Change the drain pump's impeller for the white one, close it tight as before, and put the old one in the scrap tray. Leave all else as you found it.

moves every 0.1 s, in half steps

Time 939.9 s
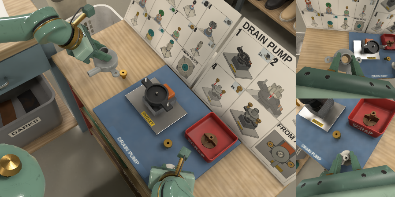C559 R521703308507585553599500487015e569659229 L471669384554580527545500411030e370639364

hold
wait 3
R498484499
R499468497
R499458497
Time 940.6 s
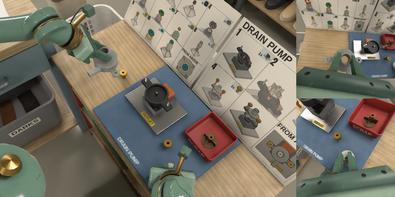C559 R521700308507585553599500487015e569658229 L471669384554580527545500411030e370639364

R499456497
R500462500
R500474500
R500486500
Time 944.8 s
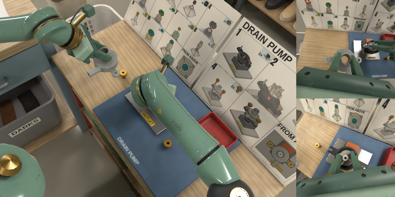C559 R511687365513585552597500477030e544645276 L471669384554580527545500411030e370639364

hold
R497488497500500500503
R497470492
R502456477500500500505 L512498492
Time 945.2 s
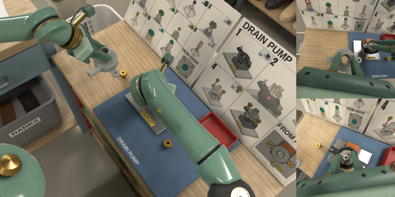C559 R511684364513585552597500477033e545643276 L471669384554580527545500411030e370639364

R511454455 L533498480
R526464435 L558498467e554488515
R536482422 L580498457e575482518
R540494415500500500505 L592498449e593488517
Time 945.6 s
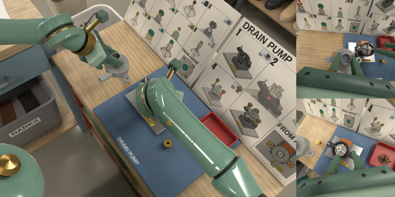C559 R515676352513584552597500477038e553639267 L482669377553580527545500411030e381636367

R542500414 L598498447e602492512
R542500416 L596498446
R536500422 L591498448
R530500437498500499503 L576498457
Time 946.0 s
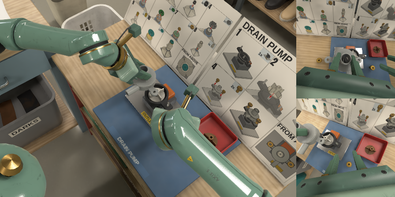C559 R524676334512584553597500477043e564640251 L503669366553580527545500411030e403635368

R522500455 L555498470
R512500473 L530498482
L510496493
R499498497
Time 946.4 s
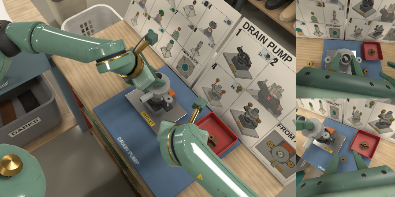C559 R527676328513584552597500477046e566640245 L511669362553580527545500411030e412634367

R498498499 L498498499
hold
hold
hold
L499512502
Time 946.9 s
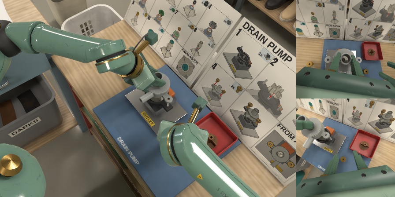C559 R527676328513585552597500477046e566640245 L511669362554580527545500411030e412634367

L501526503
L501528503
L500520500
L499510497
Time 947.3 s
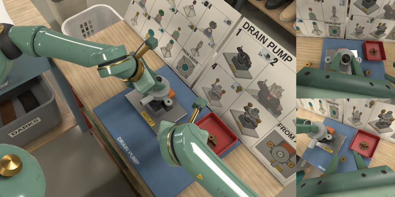C559 R527676328513585552597500477046e566640245 L511675362554580527545500411030e412637367

hold
hold
hold
L498506499
L498516499
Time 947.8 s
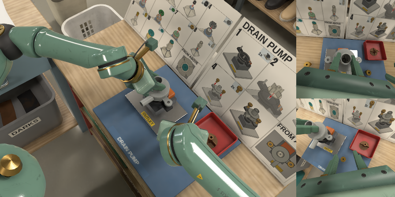C559 R527676328513585552597500477046e566640245 L511675362554580527545500411030e411638367

L498520499
L500516500
L500508500
hold
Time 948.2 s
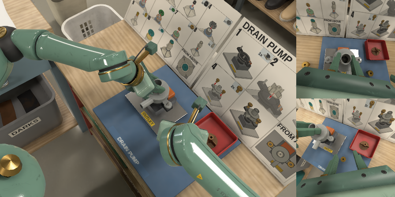C559 R527676328513585552597500477046e566640245 L511679362554580527545500411030e411640367

hold
R496506500492488494500 L498502499497500501516
R489514500484472486500 L496500498
R484522502478458481500 L487484494500500500500
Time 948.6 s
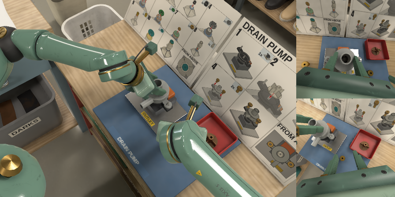C559 R526678328512587548599494486046e566639247 L511679362553580527545500411046e411640367

R480526500472446479500 L474462491
R480528500469440480500 L454454506
R480530500469436482500 L437460529
R481532498470434484500 L429476556
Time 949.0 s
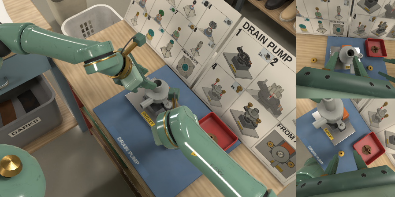C559 R522684328508594532593482532046e562635253 L502671364554580527545500411046e402636368

R485532495471432487500 L430490574
R489532495472430490500 L432498579
R493532495472432494500 L432498579
R496532494475436498500 L434498576
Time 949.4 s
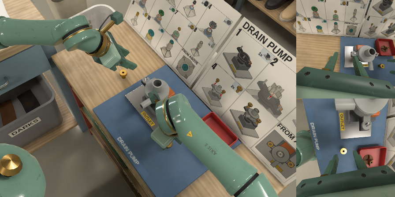C559 R520692327503599513563488576046e558632260 L487670381554580527545500411046e386638368

R498528495478442499500 L439498569
R498522495484454502500 L455498552e460498491
R500514496490470502500 L469498535
R500506496495486502500 L486498516
